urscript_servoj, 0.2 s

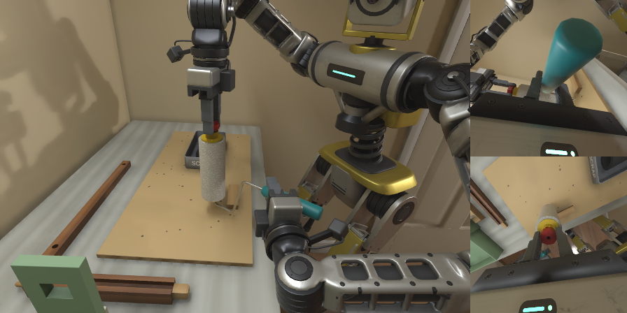R joints 125 4 -117 75 -49 80 99, 460 13 245, -1 0 -100, -65 -76 1, 29. L joints 43 52 -58 86 155 -82 -9, 376 134 141, -35 -94 1, -1 0 -100, 25. Torso joints 398. Base. Camera 622 490 448, -37 -80 -48, -92 40 4
servoj([2.1733, 0.0653, -2.0444, 1.3049, -0.8552, 1.3929, 1.7226]) # right
rq_move(189) # right
servoj([0.7483, 0.9132, -1.0154, 1.5062, 2.7111, -1.4339, -0.1592]) # left
rq_move(196) # left
set_torso([0.398])
set_base([0.000, 0.000, 0.0000])

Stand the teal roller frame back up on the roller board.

servoj([2.1741, 0.0642, -2.0468, 1.3026, -0.8521, 1.3934, 1.7375]) # right
rq_move(128) # right
servoj([0.7442, 0.9161, -1.0118, 1.5121, 2.7108, -1.4283, -0.1703]) # left
rq_move(254) # left
set_base([0.000, 0.000, -0.0001])
